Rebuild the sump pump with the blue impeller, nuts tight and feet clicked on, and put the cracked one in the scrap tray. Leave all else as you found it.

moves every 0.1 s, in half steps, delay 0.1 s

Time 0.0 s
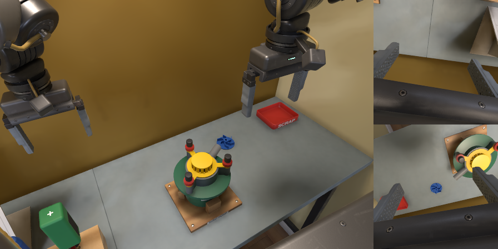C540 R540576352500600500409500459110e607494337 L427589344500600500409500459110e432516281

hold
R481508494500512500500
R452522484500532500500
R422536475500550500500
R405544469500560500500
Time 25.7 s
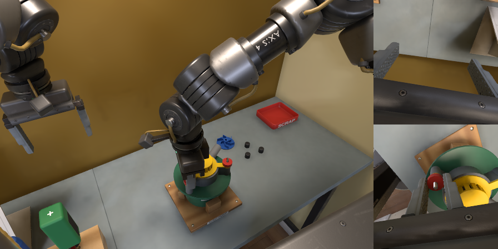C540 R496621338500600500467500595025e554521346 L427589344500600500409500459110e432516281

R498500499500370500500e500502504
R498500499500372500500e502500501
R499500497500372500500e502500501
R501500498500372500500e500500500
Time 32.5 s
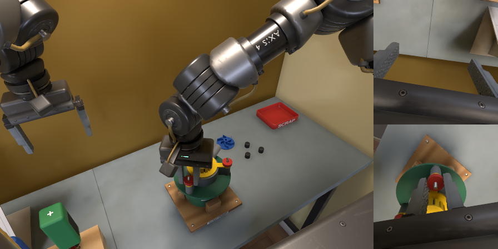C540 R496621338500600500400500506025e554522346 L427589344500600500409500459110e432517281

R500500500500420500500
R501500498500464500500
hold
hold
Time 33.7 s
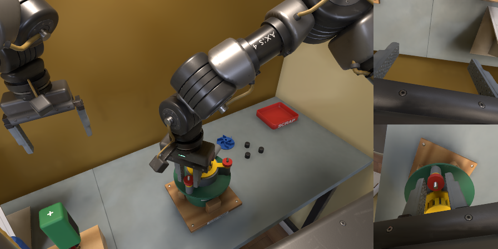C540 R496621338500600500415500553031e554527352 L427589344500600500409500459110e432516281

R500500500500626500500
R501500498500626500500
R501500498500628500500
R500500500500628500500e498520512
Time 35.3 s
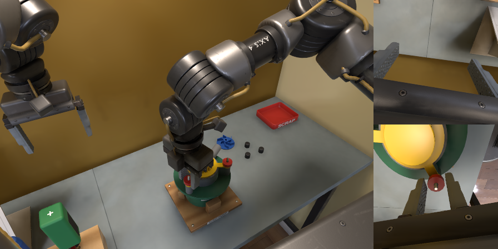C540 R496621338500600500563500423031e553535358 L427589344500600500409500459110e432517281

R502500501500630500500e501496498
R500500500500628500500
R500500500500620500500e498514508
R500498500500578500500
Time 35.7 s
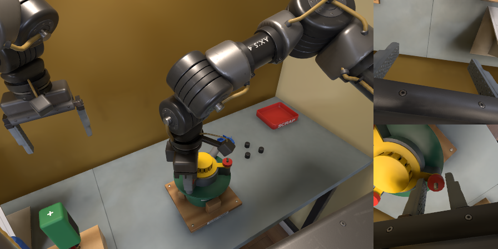C540 R496621338500600500482500402031e552535358 L427589344500600500409500459110e432516281

R502498501500534500500
hold
hold
R500500500500500500500
hold
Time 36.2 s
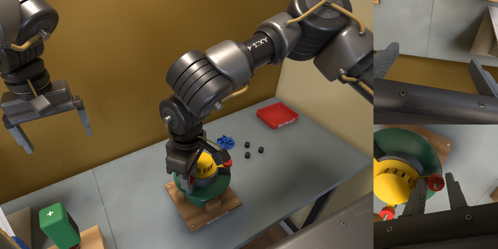C540 R496621338500600500458500409031e552537359 L427589344500600500409500459110e432516281

R500500500500474500469
R500500500500428500500
R500500500500390500500
R500500500500374500500e505472482
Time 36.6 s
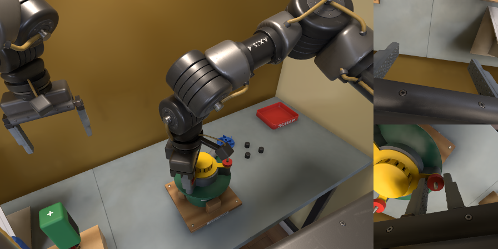C540 R496621338500600500487500401025e552536359 L427589344500600500409500459110e432516281

R500500500500372500500
R500500500500372500500
R500500500500372500500e505472480
R500500500500372500500
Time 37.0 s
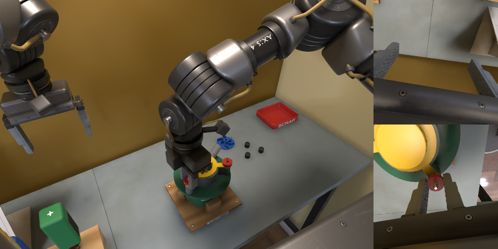C540 R496621338500600500558500419025e553531355 L427589343500600500409500459110e432516281

R500500500500372500500
R500500500500372500500e503474474
R500500500500372500500
R500500500500374500500
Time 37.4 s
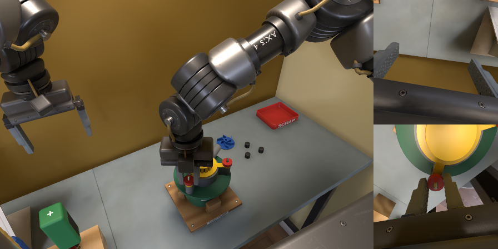C540 R496621338500600500600500503025e554526351 L427589344500600500409500459110e432516281

R500500500500372500500
R500500500500372500500
R500500500500372500500e501494494
R500500500500372500500e500498500
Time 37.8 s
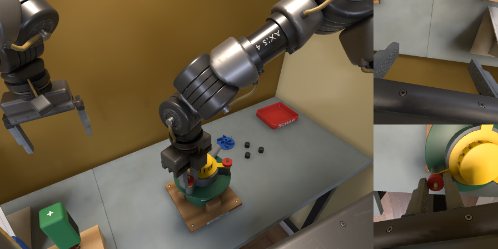C540 R496621338500600500562500578025e554521346 L427589344500600500409500459110e432517281

R500500500500372500500e500502504
R500500500500372500500e501500503
R500500500500372500500e501502503
R500500500500372500500e501502503
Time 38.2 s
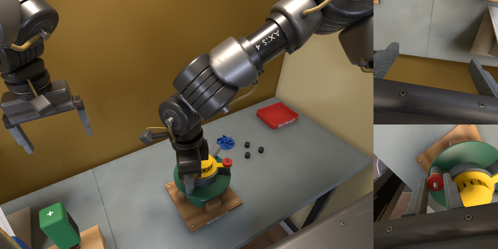C540 R496621338500600500480500598025e554521346 L427589344500600500409500459110e432516281

R500500500500372500500
R500500500500372500500e502500501
R500500500500372500500e502502505
R500500500500374500500e502502505
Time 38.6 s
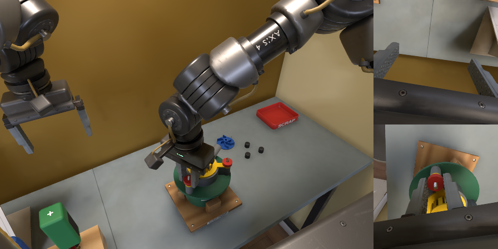C540 R496621338500600500412500547025e554521346 L427589343500600500409500459110e432516281

R500500500500374500500e501500503
R500500500500372500500
R500500500500398500500e501498498
R500500500500444500500
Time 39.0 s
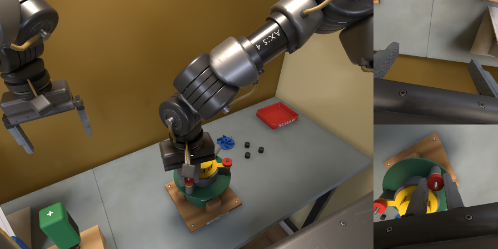C540 R496621338500600500407500464025e554521346 L427589344500600500409500459110e432516281

hold
hold
hold
R500500500500548500510
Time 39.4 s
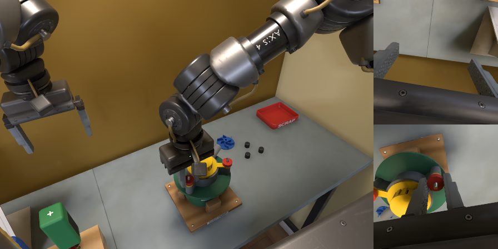C540 R496621338500600500413500451025e554521346 L427589344500600500409500459110e432516281

R500500500500598500506
R500500500500626500500
R502500501500628500500
R500500500500628500500
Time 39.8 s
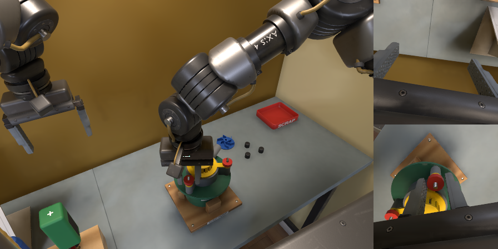C540 R496621338500600500401500511031e554524349 L427589344500600500409500459110e432516281

R501500498499628502500
R501500498500628500500
R500500500500628500500
R500500500500626500500
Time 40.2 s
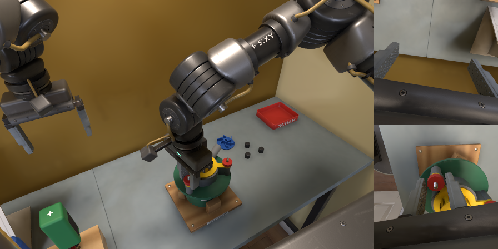C540 R496621338500600500445500584031e553530355 L427589344500600500409500459110e432516281

R500500500500626500500
R500500500500628500500e497522514
R500500500500630500500e498506503
R500500500500628500500
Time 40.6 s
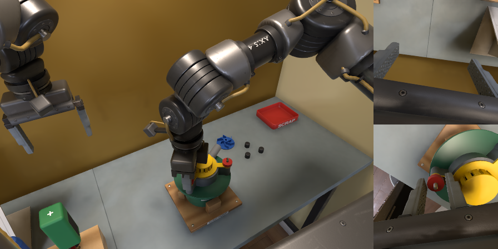C540 R496621338500600500528500596031e553535358 L427589344500600500409500459110e432516281

R503500499500628500500e501496498
R502500501500628500500
R502500501500628500500e501492494
R500500500500628500500
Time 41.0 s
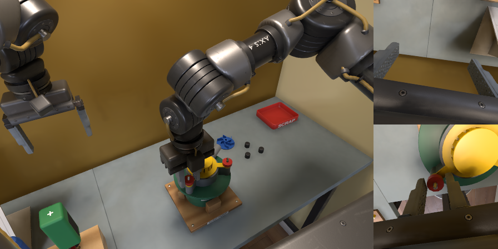C540 R496621338500600500591500541031e553535359 L427589344500600500409500459110e432516281

R500500500500628500500e499494493
R501500498498628499500
R500500500500628500500e500494496
R500498500500628500500
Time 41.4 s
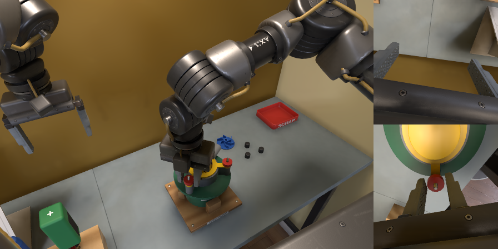C540 R496621338500600500590500456031e553535358 L427589343500600500409500459110e432517281

R500498500500628500500e500492496
R501500498498626499500e500500500
R502500501500628500500e502494497
R500500500500628500500e499504502
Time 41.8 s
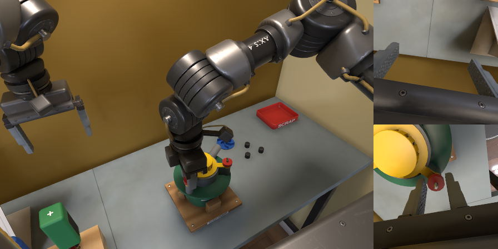C540 R496621338500600500535500406031e553535358 L427589344500600500409500459110e432516281

R500500500500620500500
R500500500500580500500
R502500501500536500500
R500500500
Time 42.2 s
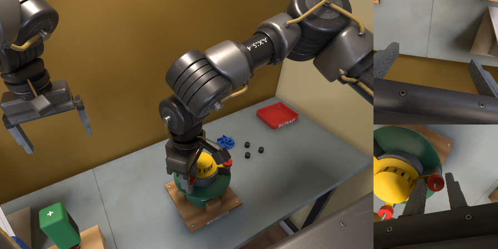C540 R496621338500600500459500409031e552537359 L427589344500600500409500459110e432516281

R501500498
R501500498500498500500
hold
R500500500500492500469
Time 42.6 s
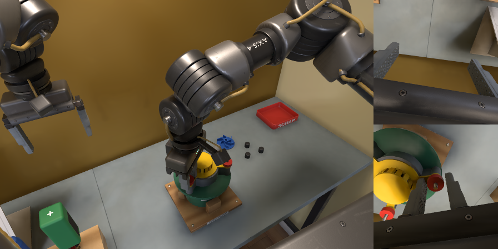C540 R496621338500600500458500409031e552537359 L427589344500600500409500459110e432516281

R500500500500452500500
R500500500500406500500e505476487
R500498500500378500500
R500498500500374500500
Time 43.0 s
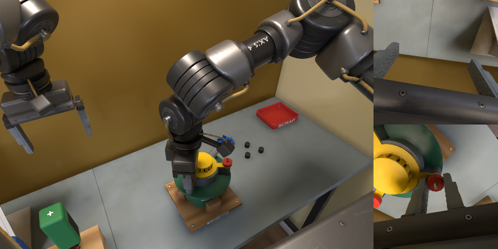C540 R496621338500600500497500400025e552535358 L427589344500600500409500459110e432516281

R500498500500372500500
R500498500500372500500e506470478
R500498500500372500500
R500498500500372500500
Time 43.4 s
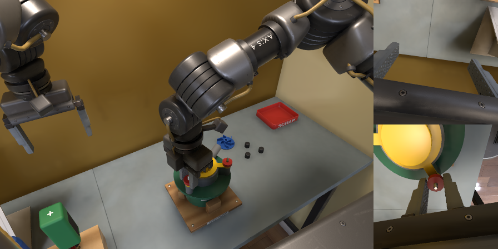C540 R496621338500600500575500434025e553530355 L427589344500600500409500459110e432517281

R500498500500374500500e504472477
R500498500500374500500
R500498500500372500500
R500498500500372500500e502474471
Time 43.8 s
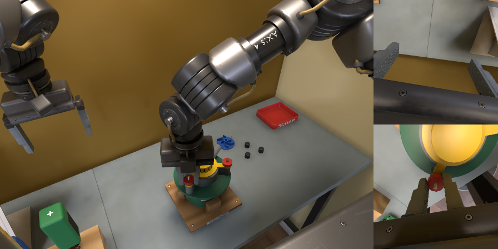C540 R496621338500600500599500514025e554525350 L427589344500600500409500459110e432516281

R500498500500372500500e502482480
R500498500500372500500
R500498500500372500500e501498498
R500498500500372500500e501502503
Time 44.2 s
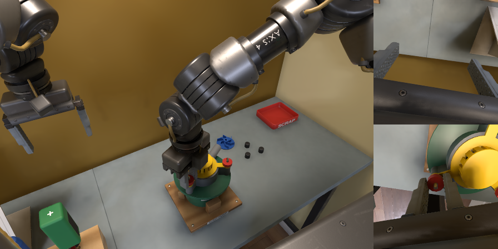C540 R496621338500600500553500585025e554521346 L427589344500600500409500459110e432516281

R500498500500372500500e501502503
R500498500502374501500e502500501
R500498500502372501500
R500498500500370500500e501498498
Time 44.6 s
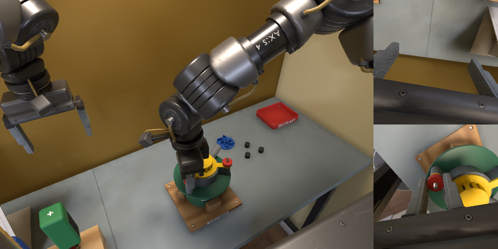C540 R496621338500600500470500595025e554522346 L427589344500600500409500459110e432516281

R500498500500372500500e500502504
R500498500500372500500
R500498500499372502500e502500501
R500498500501374503500e502500501
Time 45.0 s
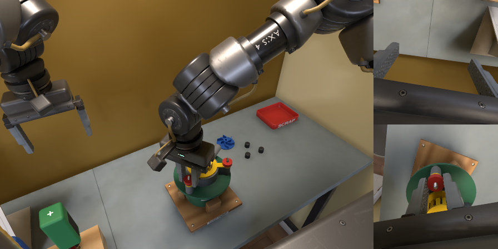C540 R496621338500600500407500537025e554521346 L427589344500600500409500459110e432516281

R500498500500372500500e503500504
R500498500500380500500e500502504
R500498500499420502500
hold
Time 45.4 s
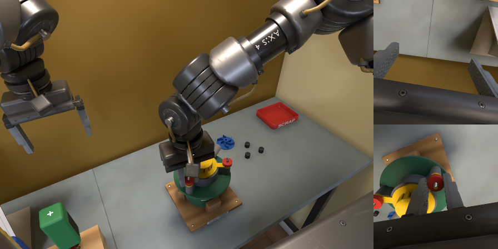C540 R496621338500600500409500458025e554521346 L427589344500600500409500459110e432516281

hold
hold
hold
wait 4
R500496500502548501510
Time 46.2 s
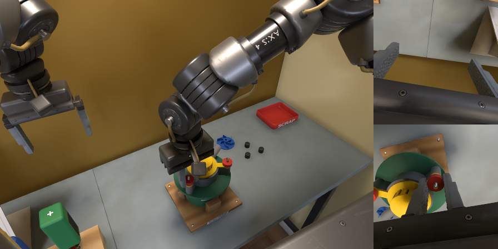C540 R496621338500600500413500452025e554522346 L427589344500600500409500459110e432516281

R500496500502596501507
R500496500499624502500
R500496500499626502500
R503500499500628500500
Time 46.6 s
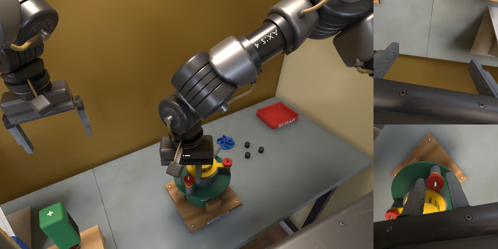C540 R496621338500600500401500511031e554524350 L427589344500600500409500459110e432516281

R503502499500628500500
R500502500500628500500
R500500500500628500500
R500500500500630500500
